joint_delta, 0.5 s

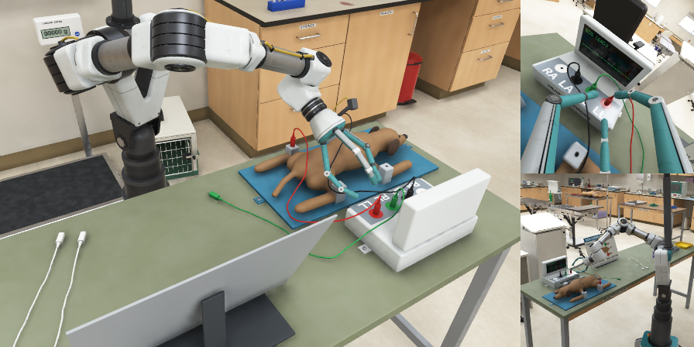R joints 121 3 -117 88 -125 73 16, 747 59 118, 84 -15 -53, -18 -98 0, 53, tips 0 -26 201, 19 11 200, -46 19 201. Torso joints 265. Base. Camera 987 -771 728, -45 67 -59, 82 57 3

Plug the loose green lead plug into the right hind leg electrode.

R570687615582846559278480t500504499i500500500m526492499 B500500500
